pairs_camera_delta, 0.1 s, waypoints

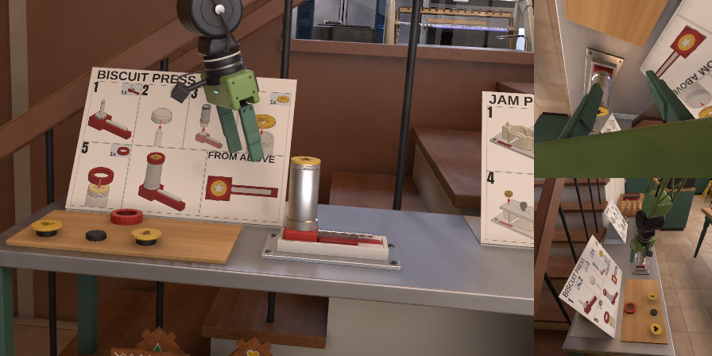R -36 -44 1149, 22 91 34, -47 -20 86, 72. Base. Camera 373, 5 -97 -22

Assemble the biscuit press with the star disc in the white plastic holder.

position x=-50 y=+18 z=+19 rotation rx=-2.0 ry=-4.5 rz=+3.1 | base forward=+0 left=+0 turn_left=+0.0
